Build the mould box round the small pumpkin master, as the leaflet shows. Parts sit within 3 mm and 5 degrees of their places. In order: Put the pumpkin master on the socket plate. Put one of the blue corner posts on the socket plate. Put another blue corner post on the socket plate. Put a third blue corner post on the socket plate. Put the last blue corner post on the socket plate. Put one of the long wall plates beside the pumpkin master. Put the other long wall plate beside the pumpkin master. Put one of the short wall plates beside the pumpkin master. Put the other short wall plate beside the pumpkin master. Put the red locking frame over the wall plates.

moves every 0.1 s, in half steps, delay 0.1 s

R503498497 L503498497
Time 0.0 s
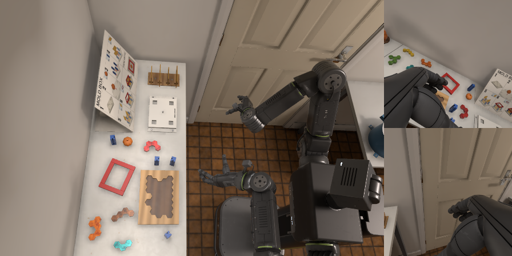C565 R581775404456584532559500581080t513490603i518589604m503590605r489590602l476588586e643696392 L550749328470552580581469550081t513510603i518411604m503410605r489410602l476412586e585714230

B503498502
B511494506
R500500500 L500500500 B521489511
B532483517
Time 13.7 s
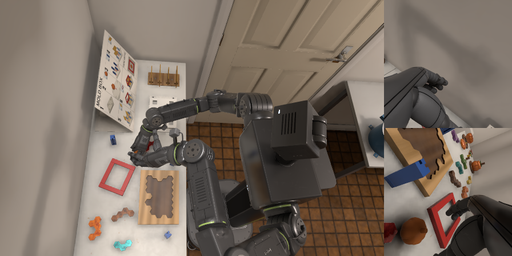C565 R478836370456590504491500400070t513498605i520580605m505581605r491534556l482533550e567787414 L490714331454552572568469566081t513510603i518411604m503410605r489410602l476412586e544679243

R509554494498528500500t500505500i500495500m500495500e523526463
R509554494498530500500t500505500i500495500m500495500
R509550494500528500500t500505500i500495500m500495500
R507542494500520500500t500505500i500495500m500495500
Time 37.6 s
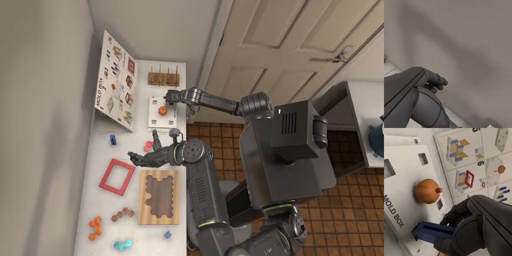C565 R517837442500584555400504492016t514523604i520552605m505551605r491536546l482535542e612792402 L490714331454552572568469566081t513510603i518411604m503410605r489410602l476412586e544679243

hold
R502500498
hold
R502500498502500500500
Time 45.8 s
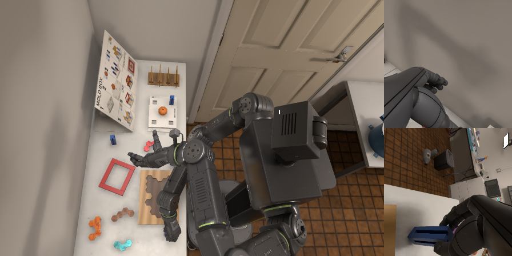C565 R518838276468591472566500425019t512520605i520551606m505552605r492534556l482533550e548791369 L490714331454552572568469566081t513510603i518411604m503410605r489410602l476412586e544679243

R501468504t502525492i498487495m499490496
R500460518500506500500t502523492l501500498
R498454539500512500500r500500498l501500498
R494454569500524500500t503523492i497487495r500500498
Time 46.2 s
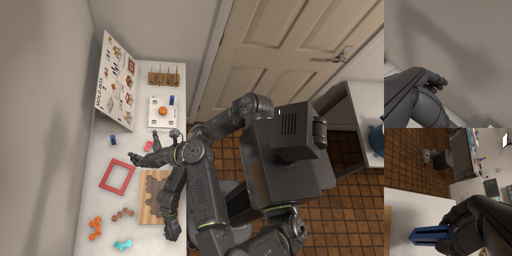C565 R518834277468591472565500424016t512523604i521551606m504552605r492534553l483533548e548790370 L490714331454552572568469566081t513510603i518411604m503410605r489410602l476412586e544679243

R491458596500536500500r500500498l500500498
R489462615500544500500
R487464627500550500500r500500498l500500498
R486466631500552500500e558504606
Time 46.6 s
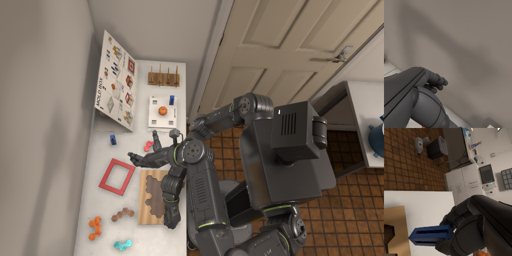C565 R516827291463591479550500413016t512523604i520551606m504552605r492533551l482533546e551791383 L490714331454552572568469566081t513510603i518411604m503410605r489410602l476412586e544679243

R486466633500554500500
R486466633500554500500i498486495r500501498l500501499
R486468633500554500500
R484468634502554500500
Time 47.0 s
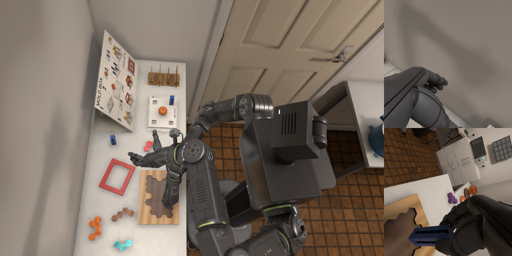C565 R514822312459591489523499403016t512523604i520551606m504552605r492534549l482533544e560792400 L490714331454552572568469566081t513510603i518411604m503410605r489410602l476412586e544679243

R484468634502554500500
R484470634502554500500e565472579
R484472634500554500500e566470574
R485474636502556502500e567466568
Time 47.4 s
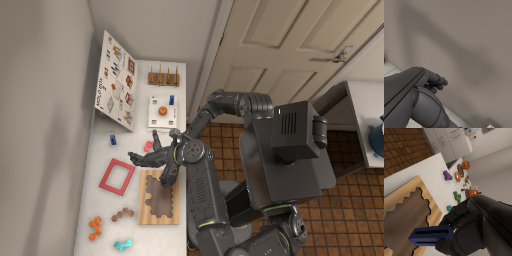C565 R511817333459591501495499400016t512523605i520551606m504552605r492534548l482534544e569788414 L490714331454552572568469566081t513510603i518411604m503410605r489410602l476412586e544679243

R483476636502556502500e564462564
R483480636502556502500e561458559
R483482636502554500500e560458553
R483486636502554500500
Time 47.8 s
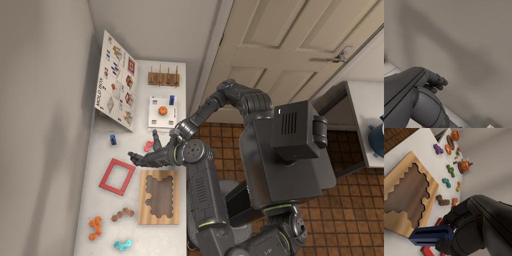C565 R508814354461591513466499406016t512523605i520551606m504552605r492534548l482534544e579782424 L490714331454552572568469566081t513510603i518411604m503410605r489410602l476412586e544679243

R483488638502554500500
R483492638502554502500
R483494638502554502500
R481498639502556502500
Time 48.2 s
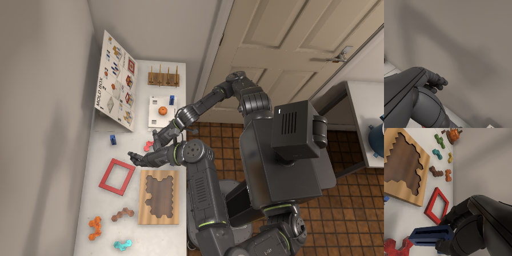C565 R505812376466591523442499419016t512523605i520551606m504552605r492534548l482534544e588775431 L490714331454552572568469566081t513510603i518411604m503410605r489410602l476412586e544679243

R481500639502556500500
R482504640502556500500
R484504640502556500500
R484504640502556500500e522510489
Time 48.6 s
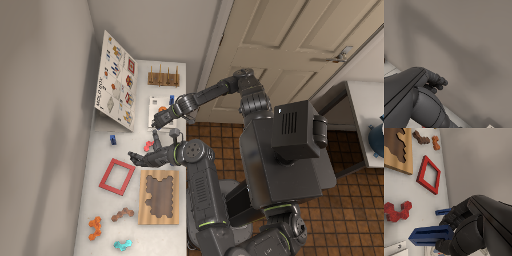C565 R502812397474591532421499439016t512523605i520551606m504552605r492534548l482534544e595772434 L490714331454552572568469566081t513510603i518411604m503410605r489410602l476412586e544679243

R484504640504556499500
R484506640502556500500
R484508640502556500500
R483520638502554500500
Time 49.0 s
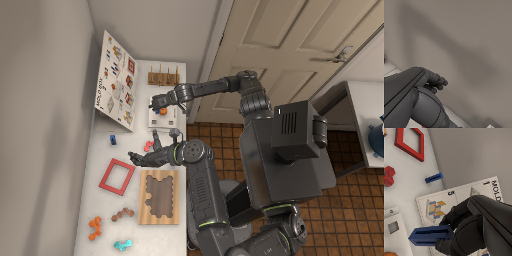C565 R499813419485591538407500464016t512523605i520551606m504552605r492534548l482534544e598773432 L490714331454552572568469566081t513510603i518411604m503410605r489410602l476412586e544679243

R484536630502554500500
R487560605502548500500
R491578577502538500500
R497584546502526500500
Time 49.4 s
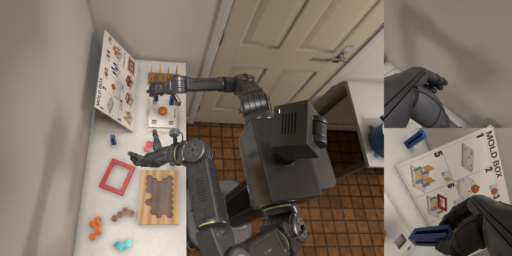C565 R496819438496591541400500491016t512523605i520551606m504552605r492534548l482534544e595776430 L490714331454552572568469566081t513510603i518411604m503410605r489410602l476412586e544679243

R500576522
R504554507
hold
hold
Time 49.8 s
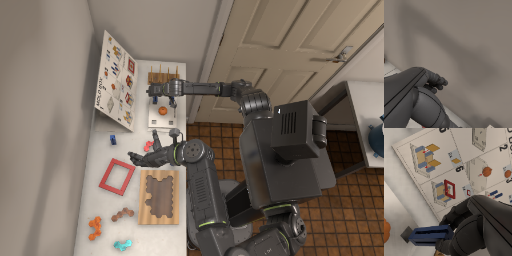C565 R496830442500591542400500499016t512523605i520551606m504552605r492534548l482534544e593781425 L490714331454552572568469566081t513510603i518411604m503410605r489410602l476412586e544679243

hold
hold
hold
R502502498498502502500
R500506498495506503500
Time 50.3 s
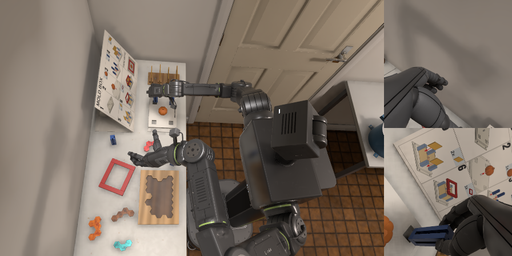C565 R496831442500591542400500499016t512523605i520551606m504552605r492534548l482534544e593782425 L490714331454552572568469566081t513510603i518411604m503410605r489410602l476412586e544679243

R500510498493510506500
R500510498493510506500
R500506498495508503500
hold
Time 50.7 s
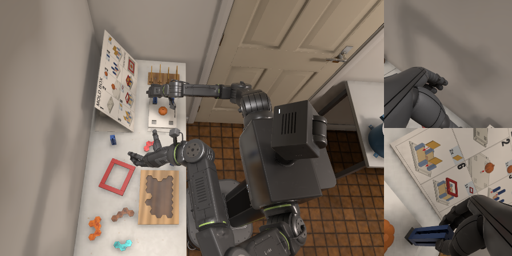C565 R495832442500592539400498503016t512523605i520551606m504552605r492534548l482534544e593783423 L490714331454552572568469566081t513510603i518411604m503410605r489410602l476412586e544679243

hold
hold
R504500499500502502500
R504502499
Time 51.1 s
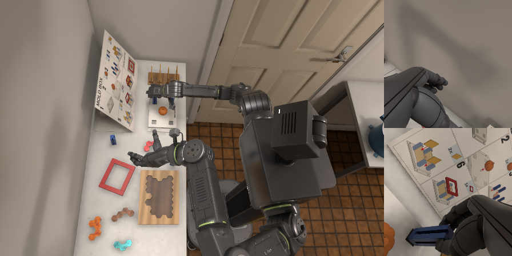C565 R495833442500593538400498505016t512523605i520551606m504552605r492534548l482534544e593784422 L490714331454552572568469566081t513510603i518411604m503410605r489410602l476412586e544679243

R504506499
R504508497
R502510498
R502514498
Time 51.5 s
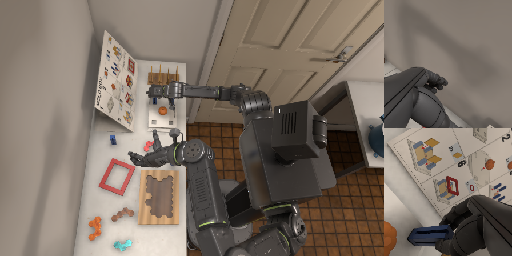C565 R495834442500593538400497506016t512523605i520551606m504552605r492534548l482534544e593784422 L490714331454552572568469566081t513510603i518411604m503410605r489410602l476412586e544679243

R502516498t504522492i497485494r500501499l500501499
R502518498
hold
hold
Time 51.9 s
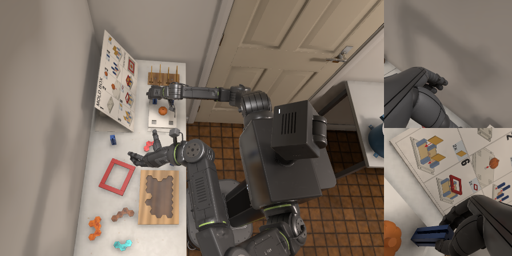C565 R495837442500593538400497506016t512523604i520550606m504552605r492535547l482535543e593785421 L490714331454552572568469566081t513510603i518411604m503410605r489410602l476412586e544679243

R504502499
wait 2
R502500500t503517495i498489496m500493497r500501500
R502498500t501506499i499496499m500498499
Rt500499500i500501500m500501500r500499500
R504494497t500499500i500501500m500501500r500499500
R506478489500498500500t500499500i500502500m500502500
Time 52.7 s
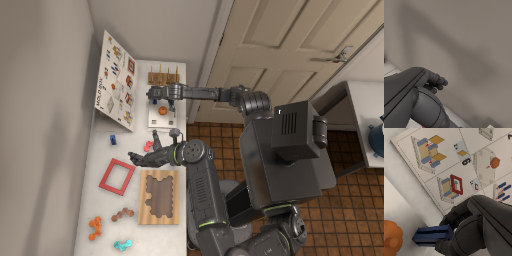C565 R495837442499593538400497506018t512521605i520551606m504553605r492536547l482535543e592785421 L490714331454552572568469566081t513510603i518411604m503410605r489410602l476412586e544679243

R511460475500494500500t500498500i500502500m500502500
R519448451500480500500t500495500i500507500m500505500r500500501l500500501
R526444427502466500500t501491500i500513499m500511500l501498502
R535448409502456500500t501490500i500514499m501513500r500499505l500499504
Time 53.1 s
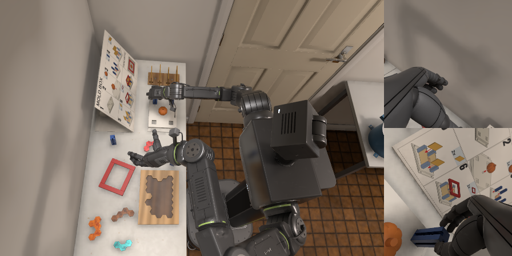C565 R496833439498593538400497502024t511518605i520555606m504556605r492535548l482535543e595784422 L490714331454552572568469566081t513510603i518411604m503410605r489410602l476412586e544679243

R538452398502450500500t501494500l500499503
R539456392502448500500
R540460388502448500500r500500502l500500501
R540466386502446500500l500500501
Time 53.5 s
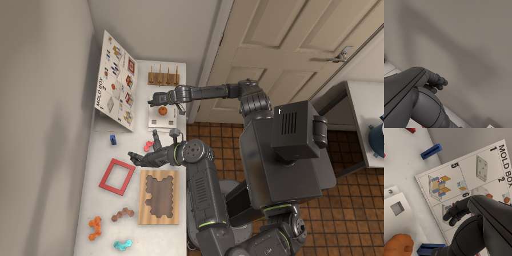C565 R501825425489592538402497478046t512510605i520569605m505568605r492534552l482533547e602779426 L490714331454552572568469566081t513510603i518411604m503410605r489410602l476412586e544679243

R540470386502446500500r500500502l500500501
R540476386500446500500r499500502l501500503
R542482383500446500500
R542488383500446500500r500500501
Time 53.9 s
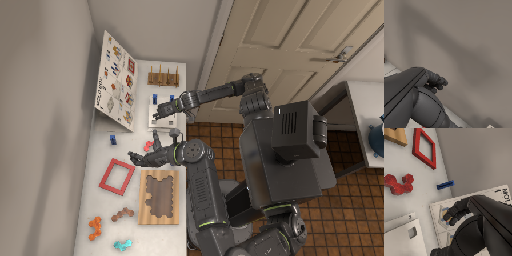C565 R506820408479591535412498452047t513509605i520569605m505569605r492534554l482533548e605774430 L490714331454552572568469566081t513510603i518411604m503410605r489410602l476412586e544679243

R542494383502446500500
R542502383502446500500
R542508383502446500500
R542514385500446502500
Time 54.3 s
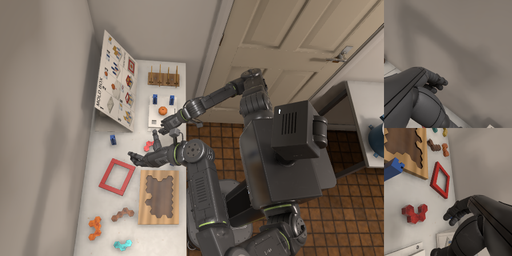C565 R512819390470591529429499429047t513509605i520569605m505569605r492534555l482533550e604770433 L490714331454552572568469566081t513510603i518411604m503410605r489410602l476412586e544679243

R540518386500446500500
R539520390500448500500
R536524395502450500500
R531530414502458500500
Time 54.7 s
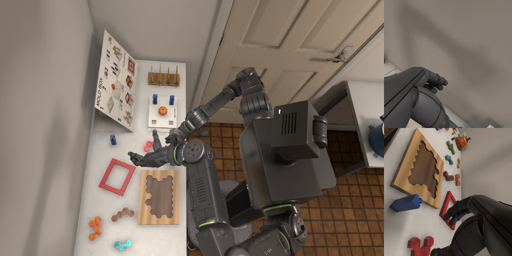C565 R518822373463591520451499413047t513510605i520569605m505569605r492534555l482533550e599771434 L490714331454552572568469566081t513510603i518411604m503410605r489410602l476412586e544679243

R525532434500468500500
R516526458500480500500
hold
hold
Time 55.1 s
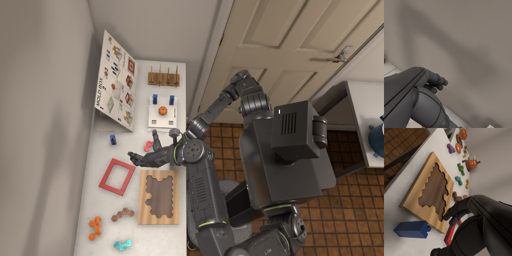C565 R522826361460590514469500405047t513510605i520569605m505569605r492534555l482533550e594775432 L490714331454552572568469566081t513510603i518411604m503410605r489410602l476412586e544679243

hold
hold
hold
R502518498498498500500t500505500i500495500m500495500
R502538498
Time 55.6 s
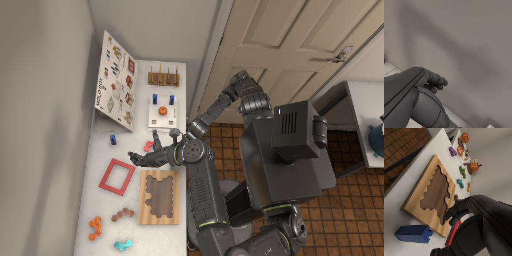C565 R522827360459590513471500404047t513510605i520569605m505569605r492534555l482533550e593775432 L490714331454552572568469566081t513510603i518411604m503410605r489410602l476412586e544679243

R502552498t500505500i500495500m500495500
R502552498t500504500i500495500m500495500
R502544498t500504500i500495500m500495500
R502536500t500504500i500495500m500495500
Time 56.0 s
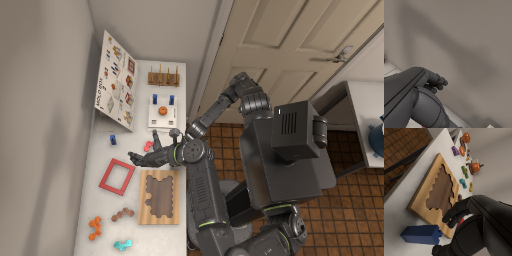C565 R522834360459591512471499404035t513515605i520563605m505562605r492534555l482533550e594777430 L490714331454552572568469566081t513510603i518411604m503410605r489410602l476412586e544679243

R502522500t500505500i500496500m500495500
Rt500505500i500495500m500496500
Rt500505500i500496500m500495500
R504500497t500505500i500495500m500495500
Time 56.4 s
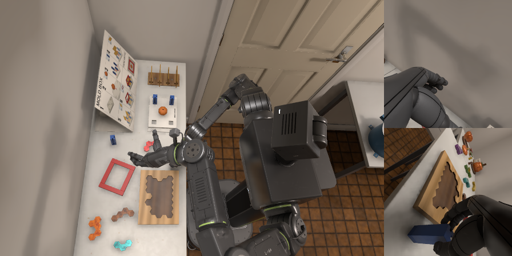C565 R522838360459591512472499404023t513520605i520557605m505556605r492534555l482533550e594778429 L490714331454552572568469566081t513510603i518411604m503410605r489410602l476412586e544679243

Rt500503500i500495500m500495500
Rt500501500i500499500m500499500
R502494500t501510497i499497499m500497498r500500499l500500499
R502488500t502519494i498494498m500493497r500500497l500500498
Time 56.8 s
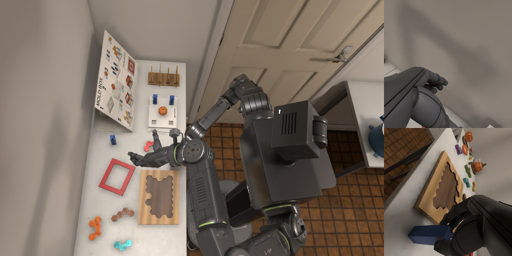C565 R522838360459591512472499404019t513521605i521553606m505553606r492534555l482533550e594778429 L490714331454552572568469566081t513510603i518411604m503410605r489410602l476412586e544679243

R502478500t502524491i498490496m499489495
R502468502t502522492i498489496l500500498
R500458512500506500500i499488496m499488495r500500498l501500498
R499450525500516500500r500500498
